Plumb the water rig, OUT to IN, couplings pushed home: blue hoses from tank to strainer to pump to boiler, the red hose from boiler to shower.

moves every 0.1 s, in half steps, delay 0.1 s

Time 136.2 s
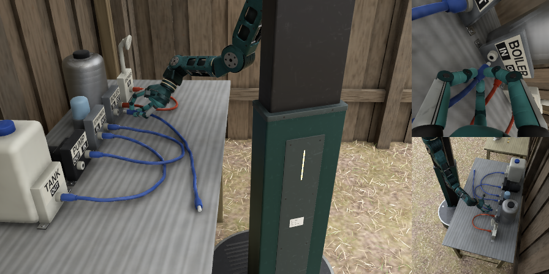C530 R426657586418556508480458589016t500485650i514508651m484509652e522597561

R478500499t499507496i501498500m507491495
R478502499i501498500m507491496
R478500501500498502500t499507497i501497500m506491496
R480500501t499507497i501497500m506491496
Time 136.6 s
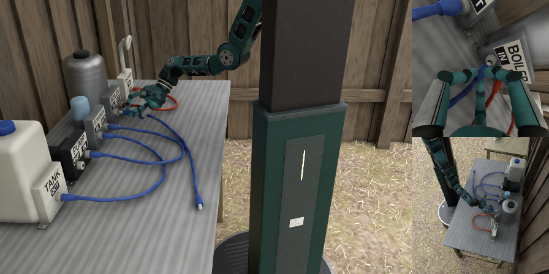C530 R422657586417556507480458589016t500485650i514508651m484509651e518595563

R486500502500500500500t499507497i501497500m507491496
Rt499507497i501498500m507491496
Rt499508496i500497500m508490495
Rt499509495i499496498m509489493
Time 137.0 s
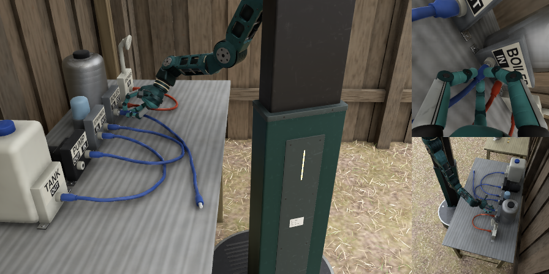C530 R421657586417556507480459589016t500485650i514508651m484509651e516594563

Rt499510495i497495498m511488493
R496498501t499516491i489490493m518483487
R491496503t499522486i480485486m526479479
R486496502t499523486i480485486m527479479
R479500503t499522486i482486487m527478479
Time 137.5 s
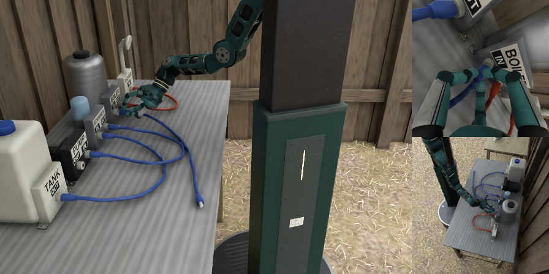C530 R419656586417555507480458589013t500486650i511507650m484509651e515594564

R477502503t499522485i483487487m527478478
R477502503t499522485i483487488m527478478
R480502501t499522486i484487489m527478478
Rt499522486i484487489m527478478
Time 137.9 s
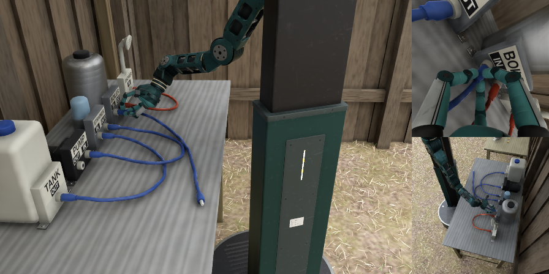C530 R418656587417556507480459589013t500487649i511506649m484509651e513592565

R482502501t500519489i476486482m529483479
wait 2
R488502500
R496502499
R500502498
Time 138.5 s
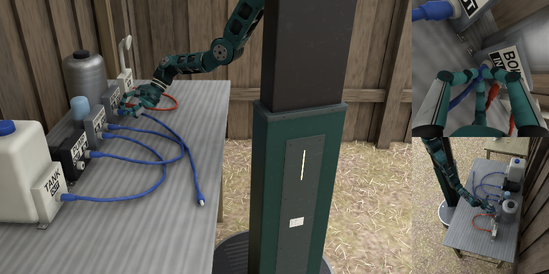C530 R418656587417555507480458589013t500486649i511506649m484509651e513593565

R502500498
hold
R502502498
Rt500517490i480488485m527485482
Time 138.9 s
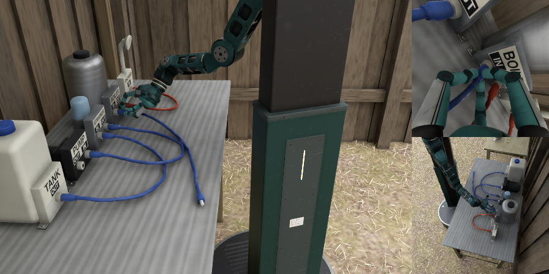C530 R418656587417555507480458589013t500486650i511506649m484509651e514593564

Rt500514493i484491489m522487486
Rt500516491i481489486m525486483
Rt500519489i478487483m528484480
Rt500515491i482490487m523487485
R498502500t500505497i494496496m508495496
Rt500499500i501500500m499500500
